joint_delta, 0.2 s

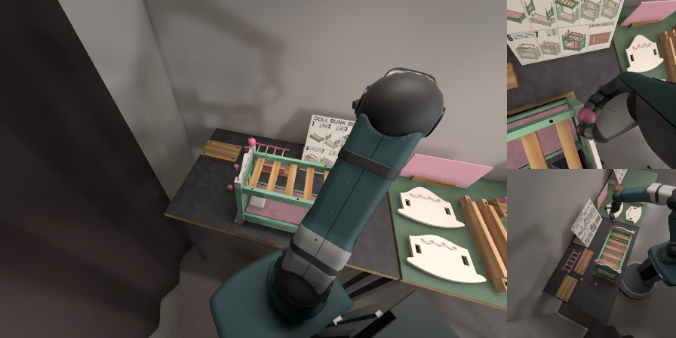R joints 61 24 98 59 39, 316 -402 339, 11 59 -80, -15 -79 -60, 23, tips 15 28 124, 21 66 125, 3 65 125. Torso joints 727. Base. Camera 9 138 895, 57 -29 -77, -45 -89 0

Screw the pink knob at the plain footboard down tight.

R505468547484801485t502514496i499490497m500496499 B500500500
